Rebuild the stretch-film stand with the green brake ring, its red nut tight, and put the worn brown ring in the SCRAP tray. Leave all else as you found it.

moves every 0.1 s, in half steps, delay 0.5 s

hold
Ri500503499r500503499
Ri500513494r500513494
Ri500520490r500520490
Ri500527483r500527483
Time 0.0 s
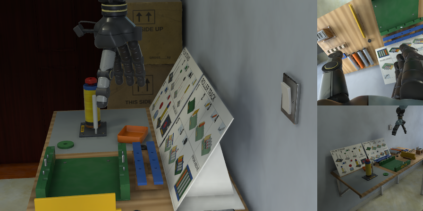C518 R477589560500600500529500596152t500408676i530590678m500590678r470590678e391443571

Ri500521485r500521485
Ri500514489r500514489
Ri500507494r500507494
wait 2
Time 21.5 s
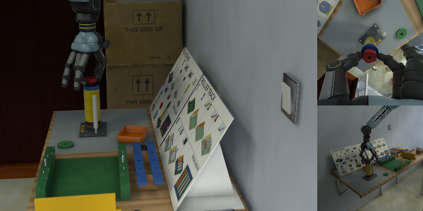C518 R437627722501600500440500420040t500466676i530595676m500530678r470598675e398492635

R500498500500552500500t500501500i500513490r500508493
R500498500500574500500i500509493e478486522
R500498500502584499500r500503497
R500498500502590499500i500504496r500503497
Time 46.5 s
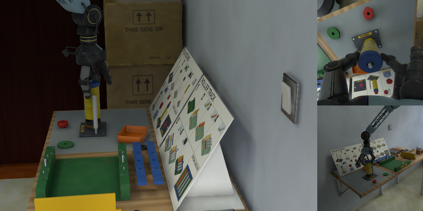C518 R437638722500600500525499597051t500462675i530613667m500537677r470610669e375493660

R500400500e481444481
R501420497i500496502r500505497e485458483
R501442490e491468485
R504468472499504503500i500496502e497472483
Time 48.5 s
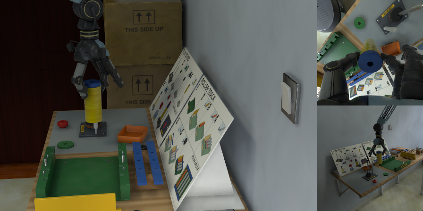C518 R444629679500600500562500578051t500462675i530596676m500537677r470608670e379469642

R498520497t500515497i500499500m500477494
R499512498t500505499m500492499
R502506499t500499500i500501500m500500501
R502500499i500501500m500501500
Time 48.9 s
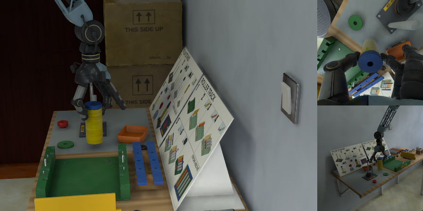C518 R444645677499600500569500572051t500462675i530596676m500537677r470608670e385482645

hold
Rt500499500m500500499
Rt500497500m500502500
Rt500494500i500509495m500505500r500506496
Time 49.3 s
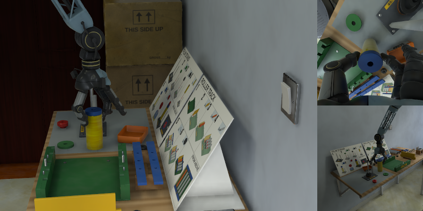C518 R444651677500600500570500572053t500461675i530595676m500537678r470608670e386486646

Ri500516491m500505500r500507495
Ri500517490m500503500
R499496498t500499500i500515489r500506496
R499476498i500511491r500505496
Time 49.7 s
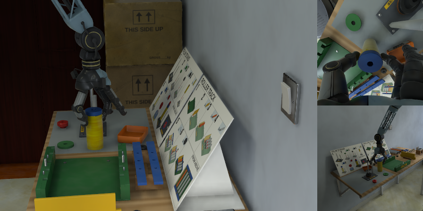C518 R445651677500600500570500572056t500459675i530596676m500539678r470608670e386486646

R500454500i500510492r500506495
R500438500r500509493
R497434499t500499500i500504497m500501500r500507494e476454498
R499448503e478464502
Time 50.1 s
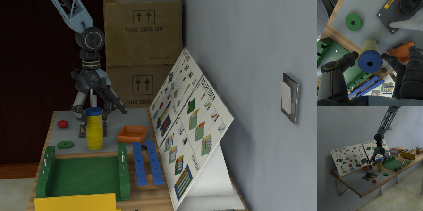C518 R445651677500600500570500572066t500455675i530612667m500543678r470614666e386486646

R501466509e486482504
R507480531e488502512
R515484556e487516522
R516484581e486530534
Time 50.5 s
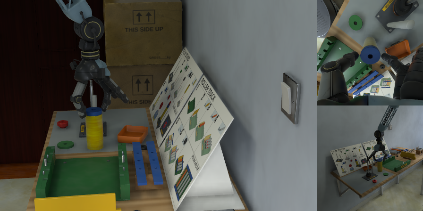C518 R445641677500600501570499572066t500455675i530624658m500543678r470622659e384480644

R514484597499500498500e481536542
R499484603497496495500
R480484603496492493500
R459484595492488491500
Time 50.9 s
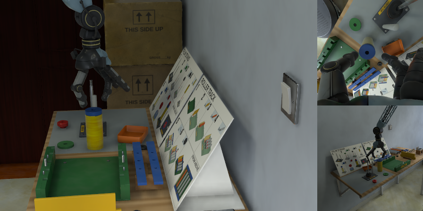C518 R446634682500600501570500572067t500454675i530625657m500544678r470624658e380475645

R444492581490484487500
R442508563490480483500r500501499
R450530549487476478500
R460556534485472474500
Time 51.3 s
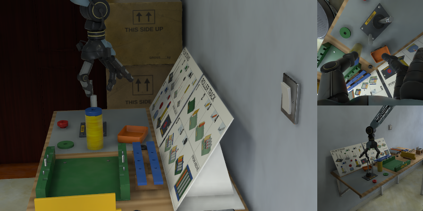C518 R447630702502600499568500573067t500454675i530625657m500544678r470624658e376482654

R467574527482470471500r500502498
R477582516484468470500
R483584510486468469500
R490574503491474473500
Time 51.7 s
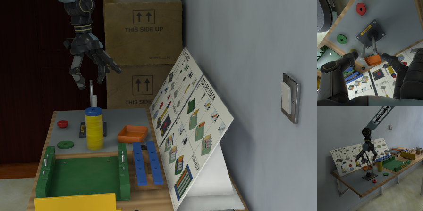C518 R436630718512599492558499581067t500454675i530625657m500544678r470624658e362486666

R492560502494478478500
R497538499497486483500
R498524497498492489500
R500512496499494494500
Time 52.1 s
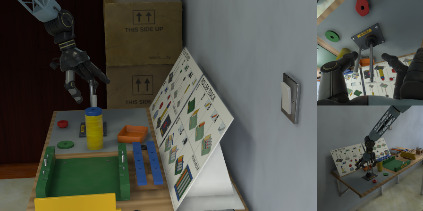C518 R431646723534593486539500592067t500454675i530625657m500544678r470623659e345498679

R501508497
hold
hold
R499500498
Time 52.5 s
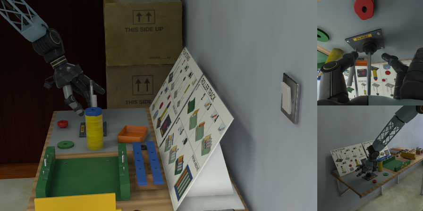C518 R430657724548587487526499597067t500454675i530625657m500544678r470623659e332512686

hold
hold
hold
R511514496
R521530492
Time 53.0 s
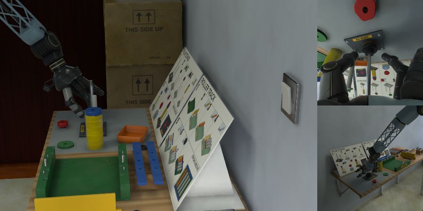C518 R430659724550586488524500597067t500454675i530625657m500544678r470623659e330515687

R523540488
R523536491
R516526492500500500500
R511516496t500501500m500499500r500502498e502520499
R505508497t500505500m500495500e498512501
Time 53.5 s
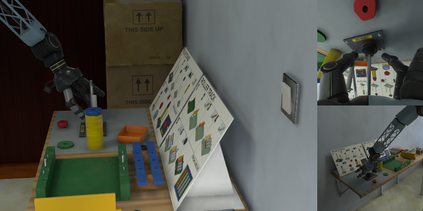C518 R431661723550586488524500597067t500454675i530625657m500544678r470623659e330516687

R502504496
R502500499m500495500
Rt500504500m500495500
Rt500504500m500501500
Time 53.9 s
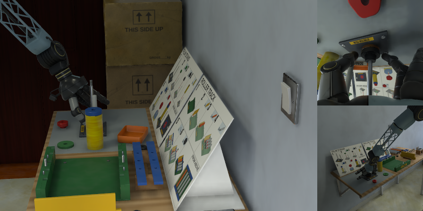C518 R435667722550586487524500597067t500454675i530625657m500544678r470623659e335523686

Rt500504500m500501500
Rt500504500
Rt500504500
R500498500t500499500
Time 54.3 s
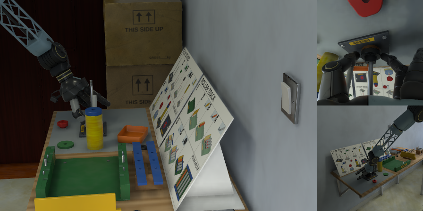C518 R436669721550586488524500597058t500458675i530625657m500539678r470622659e335525686

R500494500t500502500i500499500m500495500r500502498
R500486500t500504499i500496503m500490498r500498501
R499472498t500507499i500492507m500487498r500494505
R499454498i500493506m500489498r500492506
R500436500t500509498i500494504m500489498r500494505
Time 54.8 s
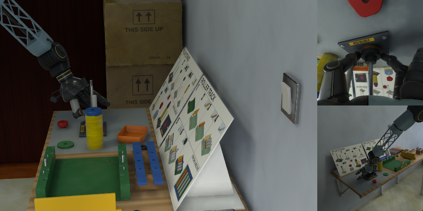C518 R436669721550586488524500597055t500462676i530625657m500540678r470622659e335525686

R500432500i500494504r500496503
R500440500i500495503r500498501
R501456497501500506500i500493504m500488498
R502470499501500513500i500493504
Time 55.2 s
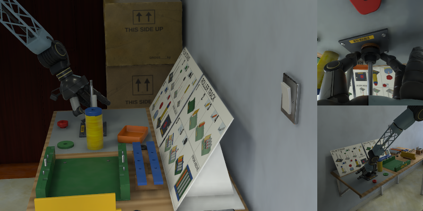C518 R436666721550586488524500597052t500462676i530617664m500538678r470617664e335522686

R505476497503502521500i500493504r500496502
R506474499506502529500t500507499i500494503r500495503
R506470499509500534500i500495502r500494503
R508468498511500538500i500496502r500495503
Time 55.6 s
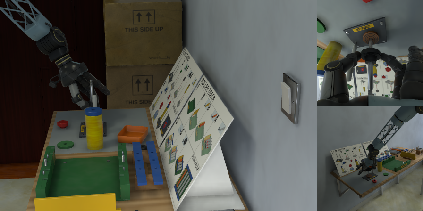C518 R436653721550586488524499597051t500463675i530610669m500538678r470609669e333510686

R508466498511500538500i500496502r500496502
R507468500510500536500i500496502r500496502
R507474500508502533500
R504480500506502525500
